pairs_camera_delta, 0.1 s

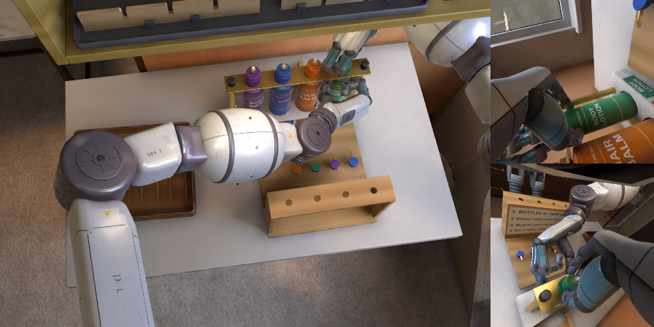R 237 -243 1114, 0 34 94, -67 70 -25, 35, tips 22 30 153, 29 84 155, 6 86 154. L 237 -201 1164, -3 -74 67, -100 3 -1, 22, tips 22 -29 152, 22 -87 154, 9 -54 89. Base. Camera 1195, 0 -34 -94

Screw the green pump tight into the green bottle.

R: position x=+0 y=+0 z=+1 grip=-7 thumb thumb_x=+0 thumb_y=+3 thumb_z=+0 index index_x=+0 index_y=-5 index_z=+0 middle middle_x=+0 middle_y=-4 middle_z=+0 | L: position x=-3 y=-7 z=+4 rotation rx=+0.0 ry=+0.5 rz=+1.4 grip=+12 thumb thumb_x=-1 thumb_y=+9 thumb_z=+1 index index_x=-1 index_y=-7 index_z=+1 middle middle_x=+0 middle_y=+0 middle_z=+4 | base forward=+0 left=+0 turn_left=+0.0
